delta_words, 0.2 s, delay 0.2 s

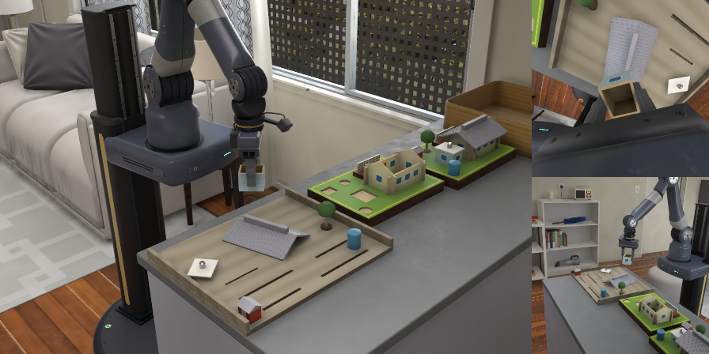R -54 658 1334, 0 100 0, -6 0 -100, 47. Base. Camera 822, -2 44 90, 100 3 0

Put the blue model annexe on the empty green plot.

R right 93 away 44 cw 17 close 11 B500500500
